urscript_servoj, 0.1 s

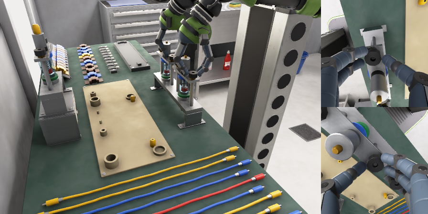R joints -59 -17 122 -42 -107 -93, 274 -37 188, 0 0 -100, -76 65 0, 25, tips 0 -22 145, 12 19 146, -12 22 147. L joints -29 -37 134 -10 -59 -164, 278 129 190, 0 0 -100, 96 -27 0, 25, tips 0 21 145, 12 -19 146, -12 -23 147. Torso joints 814. Base. Camera 605 718 478, -30 -79 -53, -93 36 -2
servoj([-1.0264, -0.2903, 2.1215, -0.7313, -1.8709, -1.6241]) # right
rq_move(205) # right
set_thumb([0.000, -0.022, 0.145]) # right
set_index([0.012, 0.019, 0.146]) # right
set_middle([-0.012, 0.022, 0.147]) # right
servoj([-0.5129, -0.6454, 2.3428, -0.1796, -1.0212, -2.8610]) # left
rq_move(205) # left
set_thumb([0.000, 0.021, 0.145]) # left
set_index([0.012, -0.019, 0.146]) # left
set_middle([-0.012, -0.023, 0.147]) # left
set_torso([0.814])
set_base([0.000, 0.000, 0.0000])

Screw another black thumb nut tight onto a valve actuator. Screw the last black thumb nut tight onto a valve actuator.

servoj([-1.0124, -0.2763, 2.1778, -0.7454, -1.9082, -1.6907]) # right
rq_move(185) # right
set_thumb([0.000, -0.027, 0.146]) # right
set_index([0.012, 0.027, 0.146]) # right
set_middle([-0.012, 0.024, 0.147]) # right
servoj([-0.4978, -0.6314, 2.3974, -0.1805, -1.0906, -2.8628]) # left
rq_move(188) # left
set_thumb([0.000, 0.026, 0.145]) # left
set_index([0.012, -0.025, 0.147]) # left
set_middle([-0.012, -0.025, 0.147]) # left
set_base([0.000, 0.000, -0.0003])
